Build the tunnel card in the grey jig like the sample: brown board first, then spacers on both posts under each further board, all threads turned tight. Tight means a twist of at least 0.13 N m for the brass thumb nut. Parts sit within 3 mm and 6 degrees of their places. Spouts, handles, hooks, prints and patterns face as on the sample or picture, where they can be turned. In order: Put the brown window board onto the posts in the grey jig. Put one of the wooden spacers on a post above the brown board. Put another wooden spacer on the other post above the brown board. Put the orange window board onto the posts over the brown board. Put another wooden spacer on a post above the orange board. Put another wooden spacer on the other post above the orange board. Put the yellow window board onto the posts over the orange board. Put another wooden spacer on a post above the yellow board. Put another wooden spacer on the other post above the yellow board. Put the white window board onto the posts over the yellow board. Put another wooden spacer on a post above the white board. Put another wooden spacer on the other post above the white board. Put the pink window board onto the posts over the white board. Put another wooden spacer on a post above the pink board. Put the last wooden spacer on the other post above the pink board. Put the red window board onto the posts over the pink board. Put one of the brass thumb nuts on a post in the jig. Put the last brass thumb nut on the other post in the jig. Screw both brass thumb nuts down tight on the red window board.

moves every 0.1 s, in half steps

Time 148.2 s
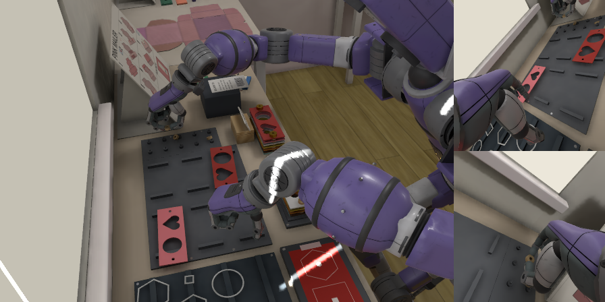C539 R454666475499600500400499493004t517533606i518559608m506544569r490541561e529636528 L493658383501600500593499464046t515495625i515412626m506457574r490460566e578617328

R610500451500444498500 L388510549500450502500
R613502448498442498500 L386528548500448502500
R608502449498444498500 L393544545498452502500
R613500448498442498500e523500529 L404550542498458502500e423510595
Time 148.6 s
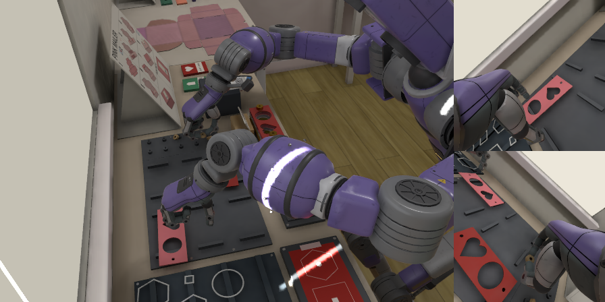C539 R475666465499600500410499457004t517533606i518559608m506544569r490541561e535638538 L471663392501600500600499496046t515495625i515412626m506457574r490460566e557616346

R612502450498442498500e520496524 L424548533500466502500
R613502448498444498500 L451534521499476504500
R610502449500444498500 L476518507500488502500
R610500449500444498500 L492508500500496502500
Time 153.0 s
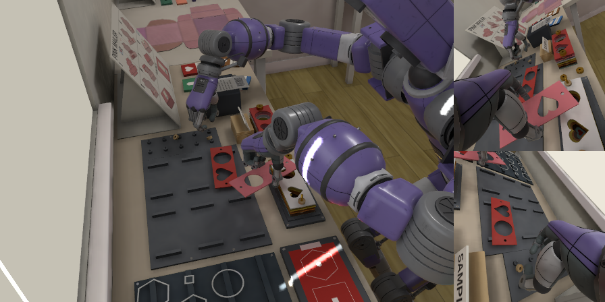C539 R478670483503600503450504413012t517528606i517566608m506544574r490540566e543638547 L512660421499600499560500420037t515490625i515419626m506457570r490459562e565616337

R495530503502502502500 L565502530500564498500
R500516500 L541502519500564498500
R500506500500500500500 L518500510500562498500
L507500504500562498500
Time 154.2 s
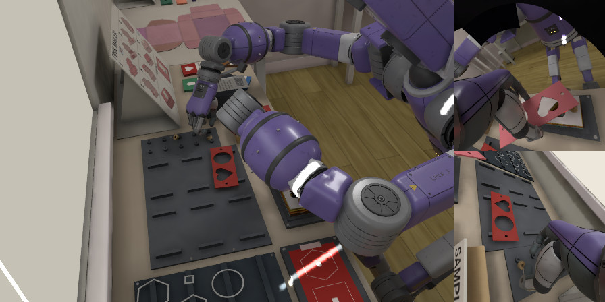C539 R477674483502600504449504414012t517528606i517566608m506544574r490540566e544639547 L523660425500600501428501431037t515490625i515419626m506457570r490459562e548626356

L500502502498560502500
L500500502500560500500e478492549
L500506500500552500500e484480538
L500512500500540502500e490472527
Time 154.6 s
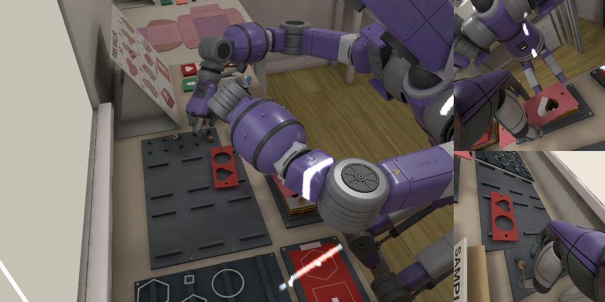C539 R477675483502600503449504414012t517528606i517566608m506544574r490540566e544639547 L523661425500600500404500471037t515490625i515419626m506457570r490459562e543625366

L500514500500526502500e497478514
L500512500500512500500e498488508
L500508498498504500500e499494504
Le500494502
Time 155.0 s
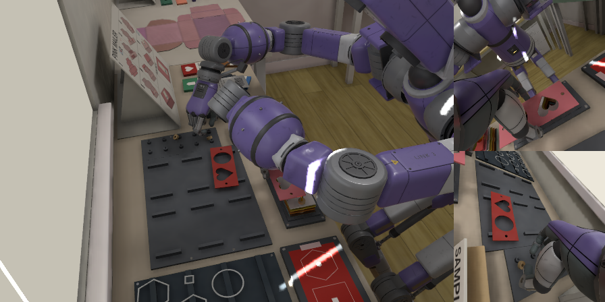C539 R477674483502600503449504414012t517528606i517566608m506544574r490540566e544639547 L523663425500600500402500480037t515490625i515419626m506457570r490459562e543621369

L500500500500500500500
hold
hold
L504500501
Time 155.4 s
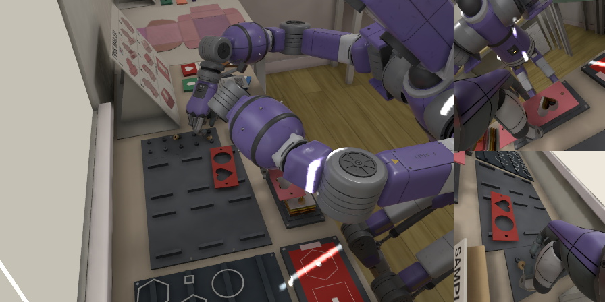C539 R477675483502600503449504414012t517528606i517566608m506544574r490540566e544639547 L523663425500600500402500480037t515490625i515419626m506457570r490459562e543621369

L508500502
L517500506498500500500
L525500507496500499500
L523500507496500499500
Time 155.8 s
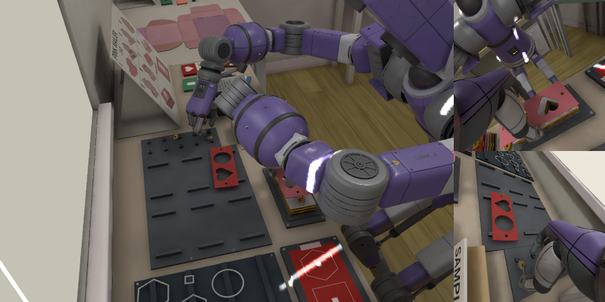C539 R477675483502600503449504414012t517528606i517566608m506544574r490540566e544639547 L526663426500600498402500480037t515490625i515419626m506457570r490459562e543621368

L517502506
L512508502
L504512501
L500514500
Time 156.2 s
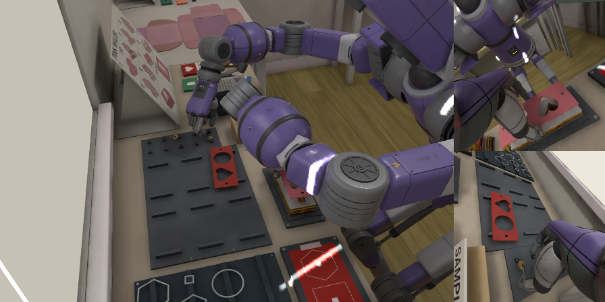C539 R477674483502600503449504414012t517528606i517566608m506544574r490540566e544639547 L529665427501600497402500480037t515490625i515419626m506457570r490459562e543622367

L500512500
L500510500
hold
L500504500
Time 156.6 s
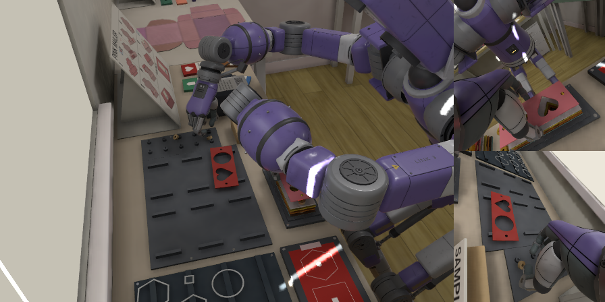C539 R477674483502600503449504414012t517528606i517566608m506544574r490540566e544639547 L529667427501600497402500480037t515490625i515419626m506457570r490459562e543623367

L500502500
hold
hold
L500504500
L500510500m500500499
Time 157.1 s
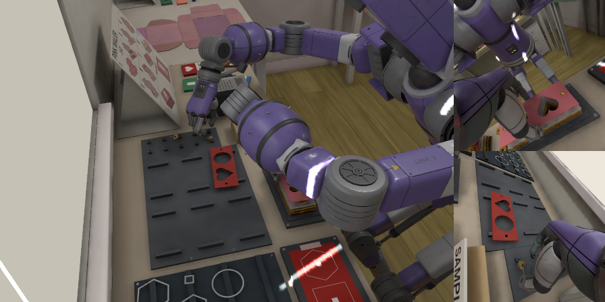C539 R477674483502600503449504414012t517528606i517566608m506544574r490540566e544639547 L529667427501600497402500480037t515490625i515419626m506457570r490459562e543624367

L500514500t500499500i500501500m500500499
L500514500t500501500i500499500m500500501
Lt500502500i500498500m500500501
R500500498 Lt500502500i500498500
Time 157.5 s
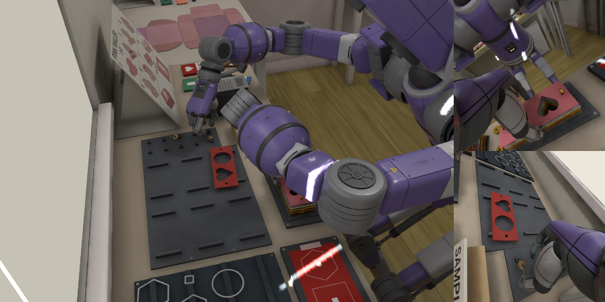C539 R477674483502600503449504414012t517528606i517566608m506544574r490540566e544639547 L529670427501600497402500480039t515491625i515418626m506457570r490459562e543625367

R503504495 Lt500503500i500497500
R506510489 Lt500504500i500494500m500500501r500500502
R509522487 Lt500502500m500500503r500501503
R508530489 Lr500501503
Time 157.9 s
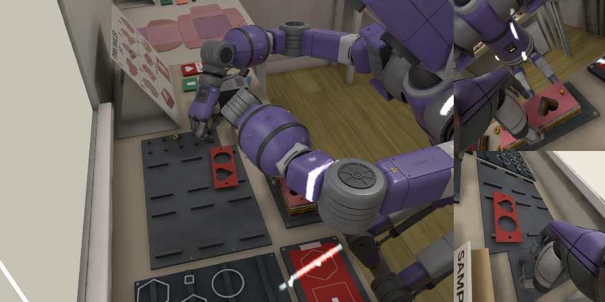C539 R479678481502600504450504414012t517528606i517566608m506544574r490540566e544640547 L529670427501600497402500480045t515494625i515412626m506457572r490460564e543625367

R505532495 Lm500500502
R500528498 Lm500500501r500500501
R498518500 Lm500500501
R494508499
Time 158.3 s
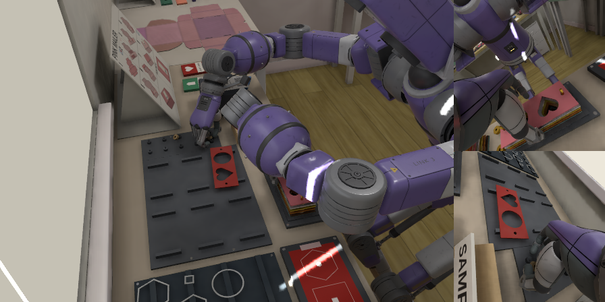C539 R479683480502600503449504414012t517528606i517566608m506544574r490540566e545642547 L529670427501600497402500480045t515494625i515412626m506457574r490460566e543625367

R491502496
R487500495
R489500496
R494498499
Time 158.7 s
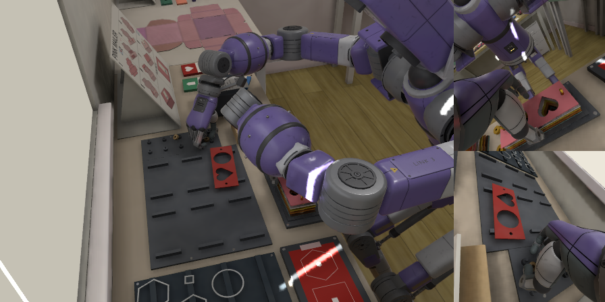C539 R476683479502600503450504414012t517528606i517566608m506544574r490540566e543643545 L529670427501600497402500480045t515494625i515412626m506457574r490460566e543625367

R498488500
R500478500t500502500i500497500
R499474506505500497500t500502499i500497499m500500499r500500499
R498474512507500495500t500502500m500500501r500500501
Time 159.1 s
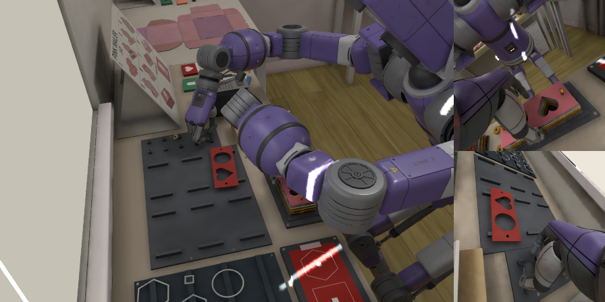C539 R476678481503600506450507414009t517530606i518564608m506544573r490540565e542642545 L529670427501600497402500480045t515494625i515412626m506457574r490460566e543625367

R496482511509500496500t500501500i500498499m500499500r500500499
R498494512509500496500i500500501m500500501r500500501
R498498508i500500501
R499500504502500498500
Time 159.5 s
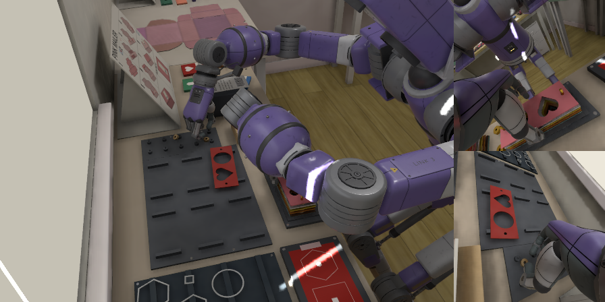C539 R476677483506599510450512414008t517530606i518564608m506543574r490540566e540640544 L529670427501600497402500480045t515494625i515412626m506457574r490460566e543625367

hold
Ri500500499
hold
R498506498 L500494498
R496512497 L499486494498496502500e503484495
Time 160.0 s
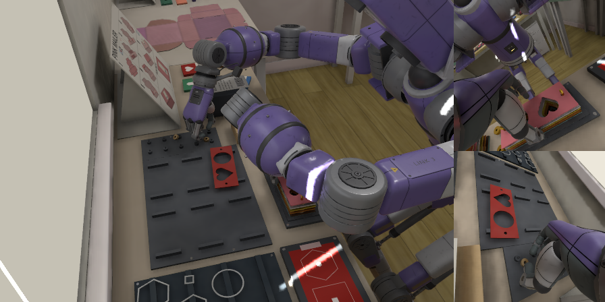C539 R476678482506599511450512414008t517530606i518564607m506544574r490540566e540640543 L529669426500600497402500480045t515494625i515412626m506457574r490460566e543625367

R496522499e500500500 L499468477500486502500e513476476
R498528500 L499452457500474500500e524478452
R500524500 L499452426502456500500e543482421
R502516500t500502500i500498500 L499466406502440498500e564488399
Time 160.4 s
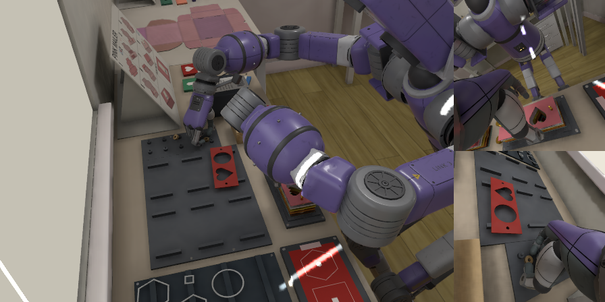C539 R475683483506599510450512414008t517530606i518564607m506544574r490540566e540641543 L528660414500600498411499455045t515494625i515412626m506457574r490460566e548620356

R500506498t500505500i500495500 L499478387502428498500e584490389
R500504498 L497494383500426500500
Ri500496500 L497500383500426500500
Rt500498500i500499500r500500499 L498500381500424500500
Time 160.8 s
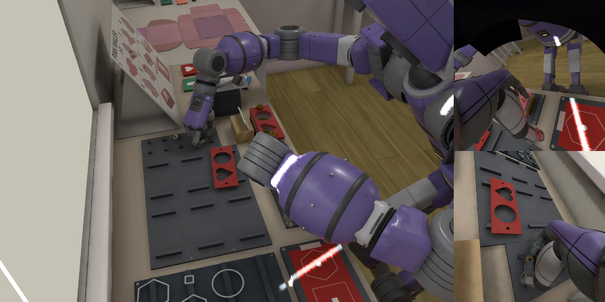C539 R475683482506599510450512414003t517534606i518561608m506544574r490540566e540641543 L528658389501600499449500414045t515494625i515412626m506457574r490460566e569621333

Rt500499499i500499499m500500498r500500498 L499500387500424500500e603506435
Rt500500499i500498499m500500497r500500497 L498500402500424500500e600502449
R502504502m500500497r500500497 L499500426500424502500
Rm500500497 L500500451500426502500
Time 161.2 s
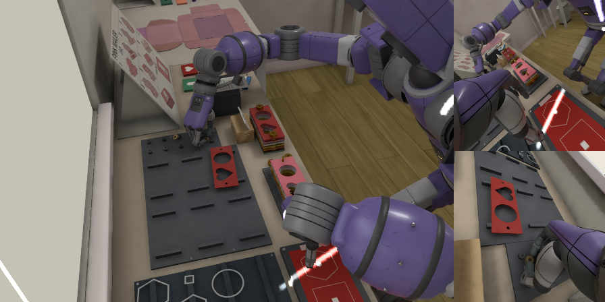C539 R475683482506599510450512414004t517533606i518560607m506544571r490540563e541641543 L528658369501600500506500400045t515494625i515412626m506457574r490460566e590622321

Rr500501498 L499498475498428502500
L499500494498430500500
L500500500500438500500
L500500500502452502500
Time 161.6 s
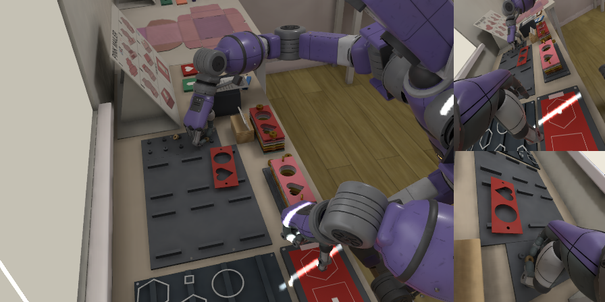C539 R475683482506599510450512414004t517533606i518560607m506544569r490541562e541641543 L528658367501600500549499413045t515494625i515412626m506457574r490460566e603624318

L500500500500468502500
L500500500500484500500
L500500502500494500500
hold
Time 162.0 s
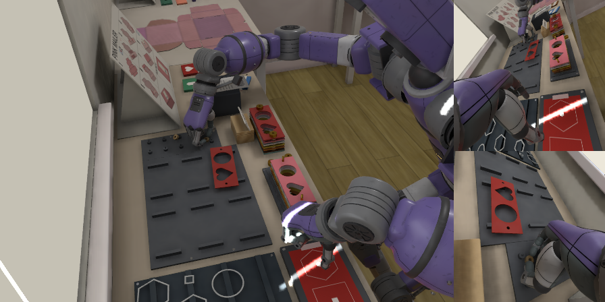C539 R475683482506599510450512414004t517533606i518560607m506544569r490541562e541641543 L528658368500600500562500422045t515494625i515412626m506457574r490460566e606624318

L500500500
hold
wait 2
R500500500
R500496500
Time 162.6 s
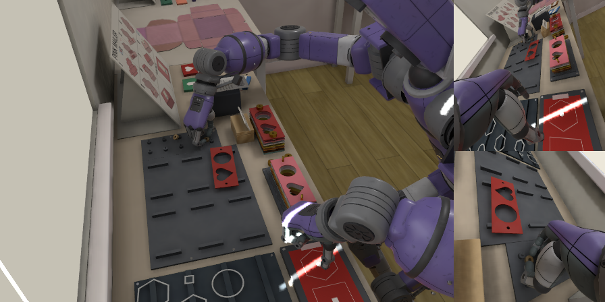C539 R475683482506599510450512414004t517533606i518560607m506544569r490541562e541641543 L528658367500600500562500422045t515494625i515412626m506457574r490460566e607624318

R502486498
R509466486500496500500t500501500
R520448471500490500500
R537440448500482500500
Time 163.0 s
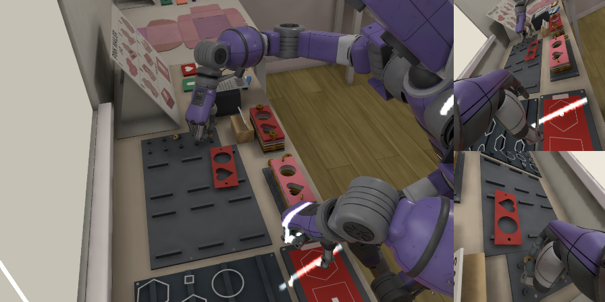C539 R479675478505599511454512412003t517533606i518559607m506544569r490541562e539640543 L528658367500600500562500422045t515494625i515412626m506457574r490460566e607624318

R554438425500476500500i500498500
R567452412500470500500e475486472
R570472406500468500500t500501500e472488468
R570488406500468498500t500502499e482494480 Le500494500
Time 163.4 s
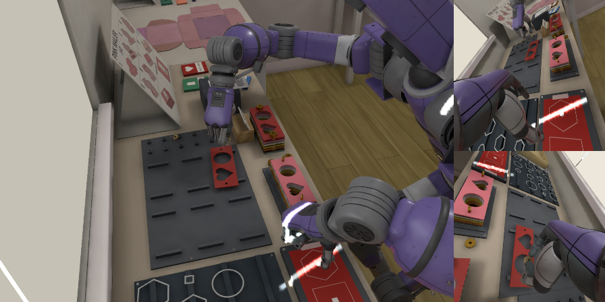C539 R491666461502599512472512405003t517533606i518559608m506544569r490541562e534636537 L528658367500600500562500422045t515494625i515412626m506457574r490460566e606624318

R573496403500466498500e465504450
R573500403500466498500e463510441
R573502401498466498500i500498499
R571498404498468500500
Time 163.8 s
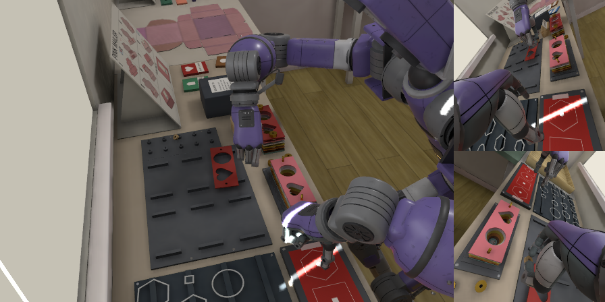C539 R509666437500599512501512401003t517534606i518559608m506544569r490541562e526637524 L528658367500600500562500422045t515494625i515412626m506457574r490460566e607624318

R572500407500468500500
R573500405500468500500
R567500410498468500500e477496414
R559500422498474500500
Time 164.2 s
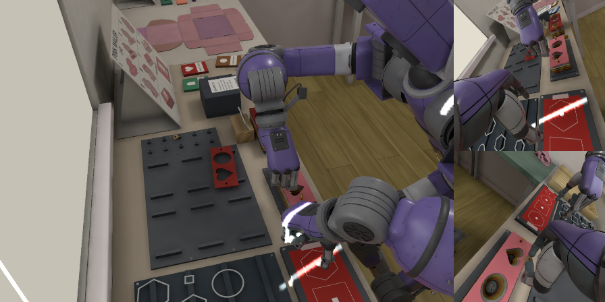C539 R524665417496599512525512404003t517534606i518559608m506544569r490541562e520637506 L528658367500600500562500422045t515494625i515412626m506457574r490460566e607624318

R547500438498480500500
R530502461500486500500
R514500480500492500500
hold
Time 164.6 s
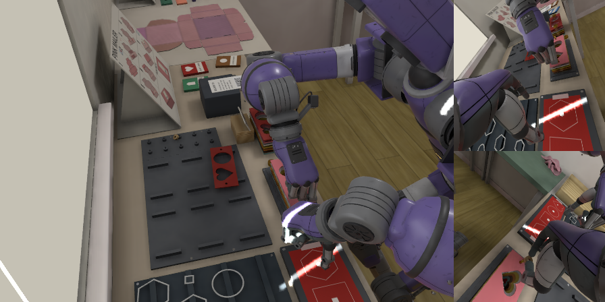C539 R530666409495599512533513407003t517534606i518559608m506544569r490541562e519637495 L528658367500600500562500422045t515494625i515412626m506457574r490460566e607624318

R500500498
hold
R500500500
R500500500498500500500
R502500502496500501500
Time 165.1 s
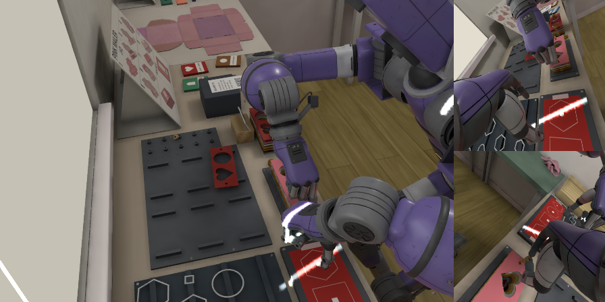C539 R530666409496599511533512406003t517534606i518559608m506544569r490541562e519637495 L528658367500600500562500422045t515494625i515412626m506457574r490460566e607624318

R502500502492500500500
R504500503487500502500
R505502505485500503500
R503508505489500504500
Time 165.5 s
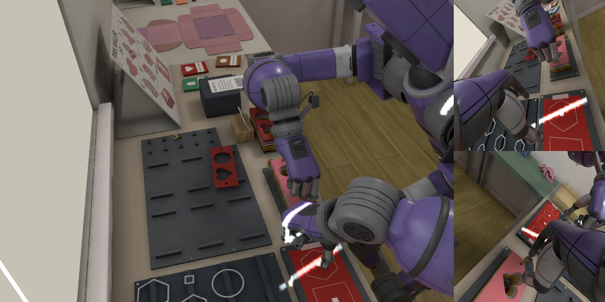C539 R531666410494600501533503406003t517534606i518559608m506544569r490541562e519640500 L528658368500600500562500422045t515494625i515412626m506457574r490460566e607624318

R502514500t500501500
R502518500i500499500
R500518500t500499500i500501500
R500518500t500498500i500502500
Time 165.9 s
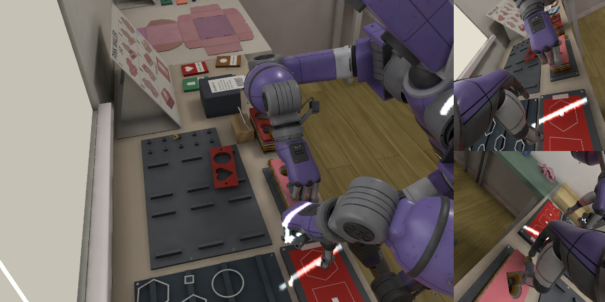C539 R531669410493600500533503406003t517533606i518559608m506544569r490541562e520643501 L528658367500600500562500422045t515494625i515412626m506457574r490460566e607624318

R500514500t500499500i500501500
R498500502t500495500i499506500m500500502r500499502
R493486507500502500500t500496500r500499503
R480470520500506500500m500499503r500499503
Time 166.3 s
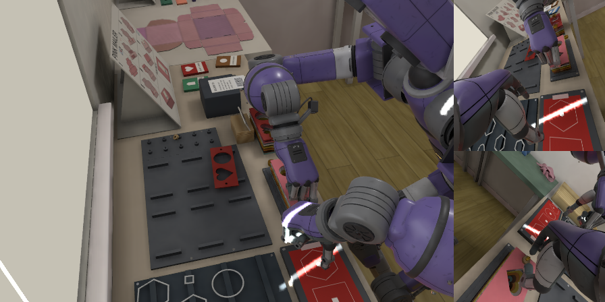C539 R530669410493600501533503406010t517529606i518565608m506544571r490540563e520643502 L528658367500600500562500422045t515494625i515412626m506457574r490460566e607624318

R464460536500512498500m500500503r500500502
R442468555500518498500r500500502e509476555
R426482573502524498500
R418492579502526498500
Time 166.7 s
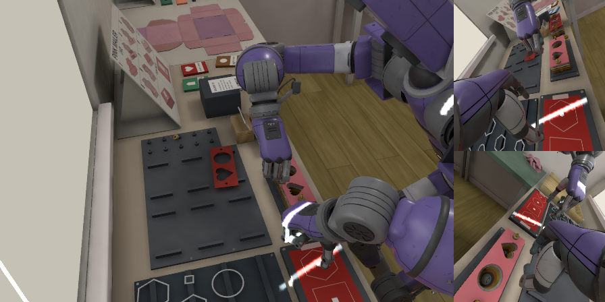C539 R517663424494600502518503402011t517528606i517566608m506543574r490540566e522639513 L528658368500600500562500422045t515494625i515412626m506457574r490460566e607624318

R413498584500528498500
R413502586500528498500
R416502583502528498500
R414500582502528498500
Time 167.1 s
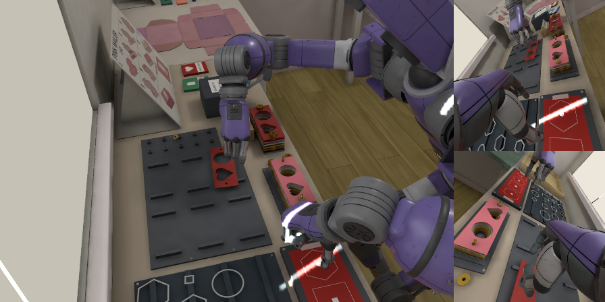C539 R497663443497600503496503400011t517528606i517566608m506543574r490540566e527639526 L528658368500600500562500422045t515494625i515412626m506457574r490460566e607624318

R416500583500528498500e519490537
R415500585500528500500e518490532
R413500586500528500500e512492521
R414502582500528498500e509492514
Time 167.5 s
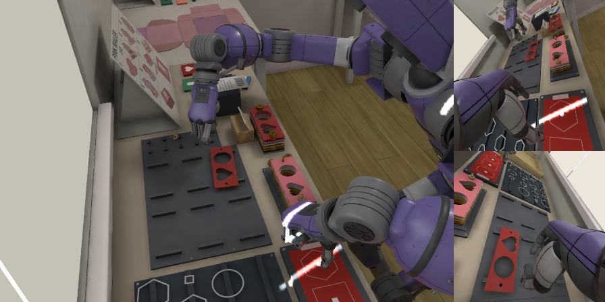C539 R478663461500600503475503403011t517528606i517566608m506543574r490540566e531638532 L528658368500600500562500422045t515494625i515412626m506457574r490460566e607624318

R414508582500528498500
R416520581502526500500
R418532579502526500500
R426542571500524500500
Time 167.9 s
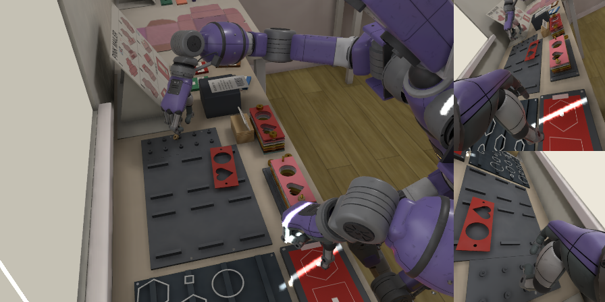C539 R460668479502600503456504410011t517528606i517566608m506543574r490540566e531637532 L528658367500600500562500422045t515494625i515412626m506457574r490460566e607624318

R442544553500518500500
R465532532502512500500
R483518515
R493506507
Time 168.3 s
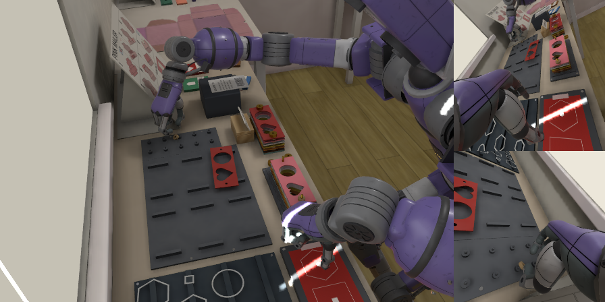C539 R454674486502600504450504414011t517528606i517566608m506543574r490540566e530639530 L528658367500600500562500422045t515494625i515412626m506457574r490460566e607624318

hold
R500500498
hold
R502500500500502500500
